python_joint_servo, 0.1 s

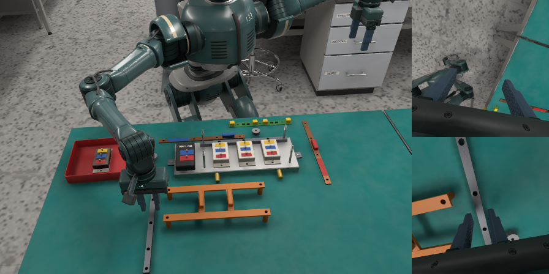R joints 88 65 -83 70 -92 95 32, 502 -494 36, 0 1 -100, -46 -89 -1, 26. L joints 130 71 -100 109 114 -111 110, 362 339 207, 0 -3 -100, 92 -38 1, 80. Torso joints 246. Base. Camera 1084 -616 780, -66 34 -67, 49 87 -4
right.servo_j([1.544, 1.127, -1.450, 1.214, -1.610, 1.652, 0.560])
right.gripper.move(0.026)
left.servo_j([2.277, 1.235, -1.751, 1.909, 1.989, -1.931, 1.914])
left.gripper.move(0.080)
torso.move(0.246)
base.move(0.000, 0.000, 0.000)

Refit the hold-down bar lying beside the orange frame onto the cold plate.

right.servo_j([1.517, 1.129, -1.454, 1.217, -1.611, 1.623, 0.560])
